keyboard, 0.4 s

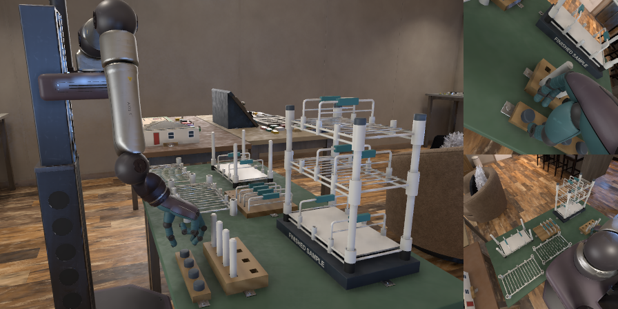R -127 420 834, 0 100 0, 94 0 34, 35, tips 15 22 125, 24 72 126, 6 72 126, -10 40 66, -22 39 60. Base. Camera 481, 0 23 97, 100 1 0

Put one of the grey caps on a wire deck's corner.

> f5 w1
